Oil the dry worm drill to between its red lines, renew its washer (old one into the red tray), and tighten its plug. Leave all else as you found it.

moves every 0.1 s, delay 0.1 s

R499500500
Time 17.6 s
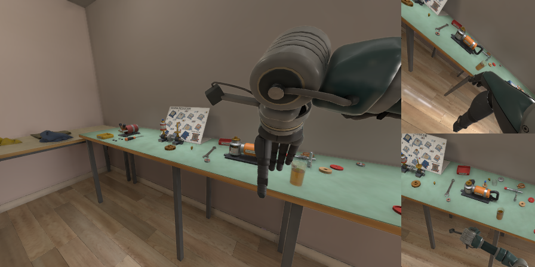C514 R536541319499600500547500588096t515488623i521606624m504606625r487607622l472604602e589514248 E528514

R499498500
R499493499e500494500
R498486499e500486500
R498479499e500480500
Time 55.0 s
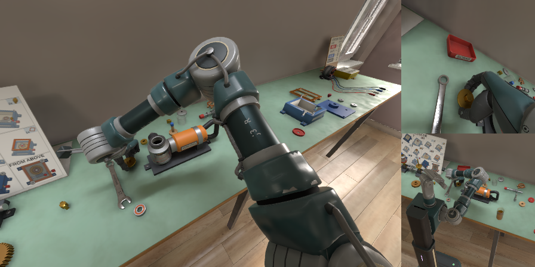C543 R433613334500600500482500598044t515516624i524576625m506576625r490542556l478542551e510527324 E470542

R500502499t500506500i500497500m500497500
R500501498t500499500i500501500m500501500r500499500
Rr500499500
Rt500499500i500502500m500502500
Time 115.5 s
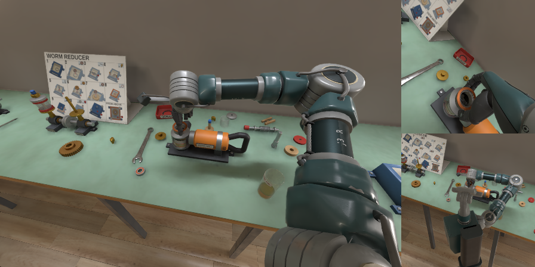C543 R482587357496600501483499599051t515512624i523579625m506578625r490541561l479540555e571537323 E470542

Rt500494500i500506500m500507500r500500501l500500501
Rt500495500i500506500m500507500r500500502l500500502
Rm500506500l500499503
Rr500500502
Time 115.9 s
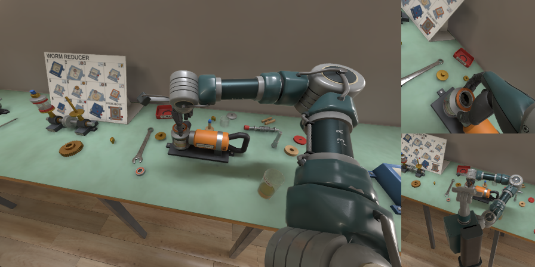C543 R482587356496600501483499599062t515507624i523585625m507584625r490541562l478540556e571537323 E470542

Rr500500502l500499502
Rr500500502
hold
Rt500501500
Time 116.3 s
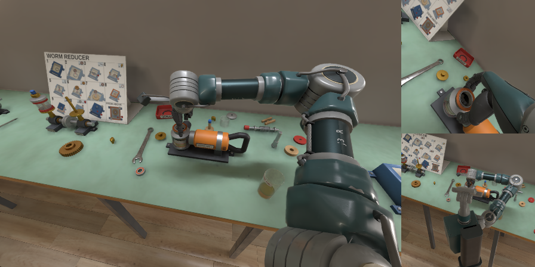C543 R482587356496600501483499599066t515506624i523587625m507587625r490541565l478539559e571537323 E470542

hold
hold
Rr500499501
hold
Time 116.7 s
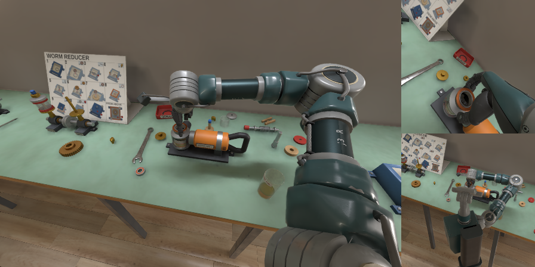C543 R482587356496600501483499599066t515506624i523587625m507587625r490541565l478539559e571537323 E470542

R500500499
hold
hold
hold
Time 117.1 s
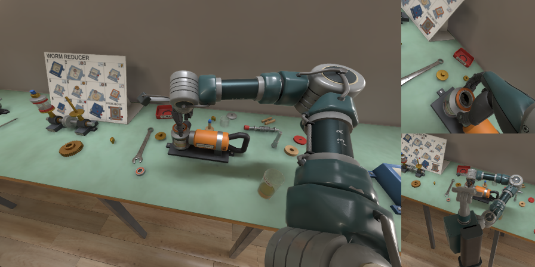C543 R482587357496600501483499599065t515506624i523587625m507587625r490540566l478539559e571538323 E470542

R498483500500501500500
R494467502500503500500
R486466507500506499500
R476479512500509499500
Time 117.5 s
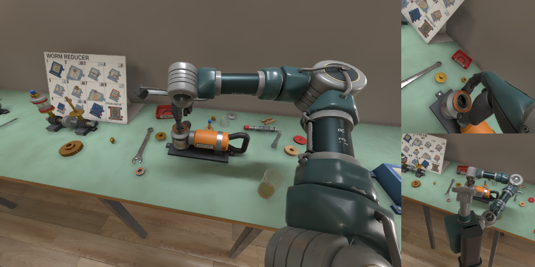C543 R481581357496600500485499599065t515506624i523587625m507587625r490540566l478539559e570535323 E470542

R468501519500512498500
R463519523500514498500e449497513
R462531523500514498500
R465533520500513499500
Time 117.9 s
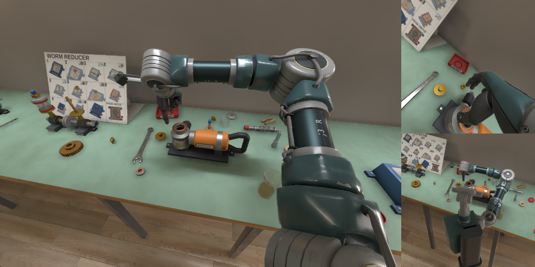C543 R469580365499600500501500600065t515506624i523587625m507587625r490540566l478539559e552531328 E470542

R473540516500511500500
R481544511501508500500
R491540505
R496529501501501500500
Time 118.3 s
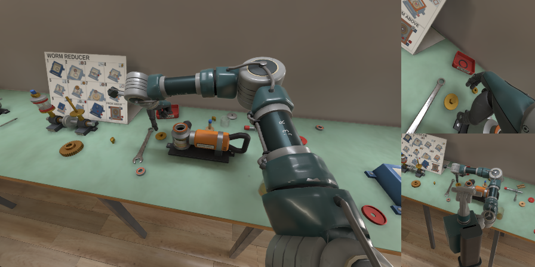C543 R458596373500600499517501598065t515506624i523587625m507587625r490540566l478539559e535537331 E470542

R499515499
hold
hold
hold
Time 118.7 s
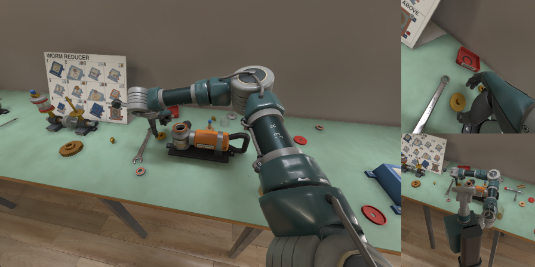C543 R457604373500600500518500598065t515506624i523587625m507587625r490540566l478539559e533541332 E470542

hold
hold
hold
R499506498t500501500i500499500m500499500
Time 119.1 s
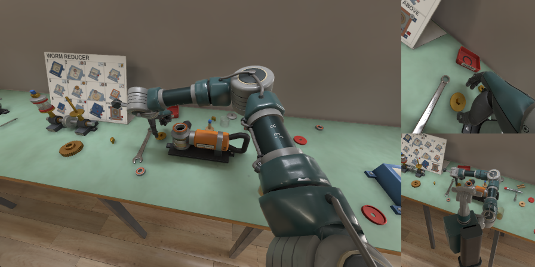C543 R457604373500600500518500598065t515506624i523587625m507587625r490540566l478539559e533541332 E470542

R498513497m499500500
R498518497t501506500i500497500m500498500r500501499l501500500
R499517498t500501500i500499500r500501500
R500514498
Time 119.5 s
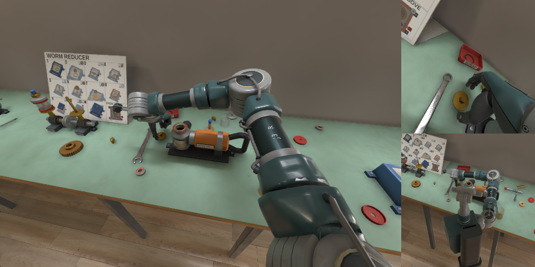C543 R456609373500600500518500598063t515508624i523586625m506587625r490540566l478539559e532543332 E470542

R500509498
Rt500499500
hold
Rt500503500i500497500m500497500
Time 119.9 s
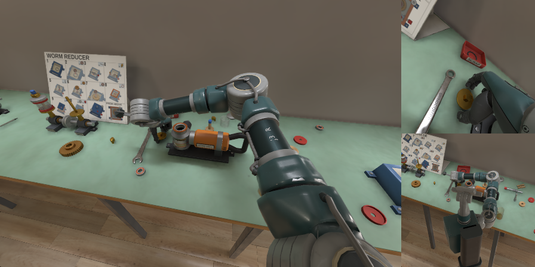C543 R456614373500600500518500598062t515508624i523585625m506585625r490541566l479539559e532546333 E470542

Rt500506500i500495500m500495500
R499500499i500495500m500495500
Rt500505500i500495500m500495500
Rt500504500i500495500m500495500
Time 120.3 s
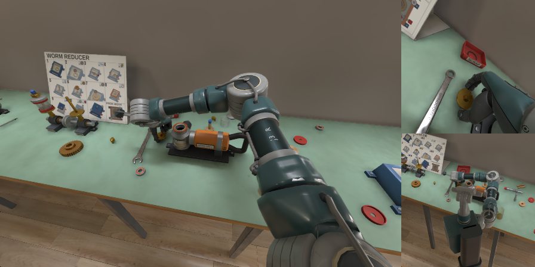C543 R456614373500600500518500598053t515513624i523581625m506581625r490541566l479539559e531546333 E470542

Rt500504500i500495500m500495500
Rt500499500i500495500m500495500
Rt500501500i500499500m500499500
Rt501507500i500498500m500498500r500500499
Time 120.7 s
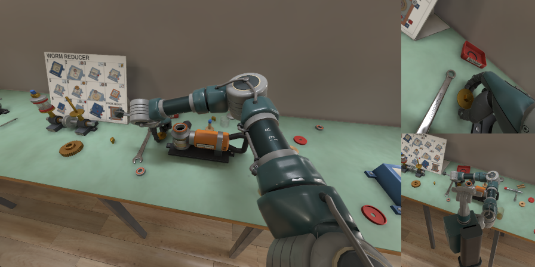C543 R456614373500600500518500598047t515514624i524577625m506576625r490541566l479539559e531546333 E470542

Rt501514499i500497500m500497499r500500497l500500497
Rt501515498i500495499m500496498
Rt501515498i499492499m500493498r500500497l501500497
Rr500500497l501501498
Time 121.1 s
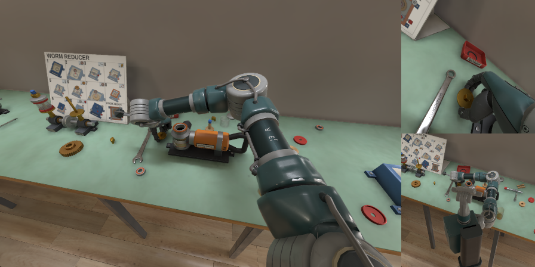C543 R456614373500600500518500598045t515517625i524577626m506576625r490541564l479539557e531546333 E470542

Rt501513498m500492499l501501498
Rr500500497l500500498
Rr500500497l500500498
hold
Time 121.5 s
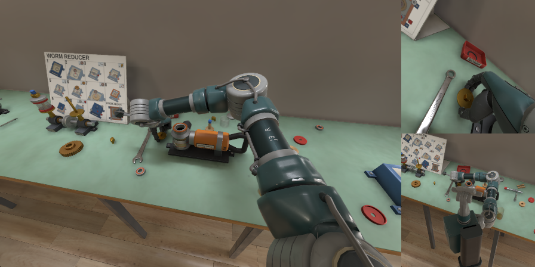C543 R456614373500600500518500598044t515517624i524576626m507576625r491541561l479540554e531546333 E470542

R500499499r499501497l500501498
R500495499
R500488499
R500478498
